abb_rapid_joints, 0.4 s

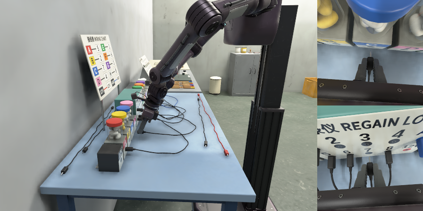R joints 42 14 -83 69 -18 -54 -81, 549 3 46, 54 0 -84, 0 -100 0, 13. L joints 74 38 -125 78 -26 -20 -51, 549 246 42, 39 0 -92, 1 -100 0, 13. Torso joints 915. Base. Camera 407 1150 462, 6 -95 -31, -100 -6 0
T_ROB_R: MoveAbsJ [42.3,13.9,-83.3,68.5,-18.4,-54.2,-81.4], vmax, fine, tool0;
T_ROB_R: g_MoveTo 12.9;
T_ROB_L: MoveAbsJ [73.7,37.8,-124.9,78.3,-26.0,-19.6,-50.6], vmax, fine, tool0;
T_ROB_L: g_MoveTo 13.1;
Set_torso [915.0];
Set_base [0.0,0.0,0.0];

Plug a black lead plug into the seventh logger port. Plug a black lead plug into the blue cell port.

T_ROB_R: MoveAbsJ [42.4,13.6,-83.1,68.0,-18.6,-54.0,-81.5], vmax, fine, tool0;
T_ROB_R: g_MoveTo 0.0;
T_ROB_L: MoveAbsJ [73.7,37.4,-124.7,77.6,-26.2,-19.1,-50.6], vmax, fine, tool0;
T_ROB_L: g_MoveTo 0.0;
Set_base [-0.1,0.0,0.0];
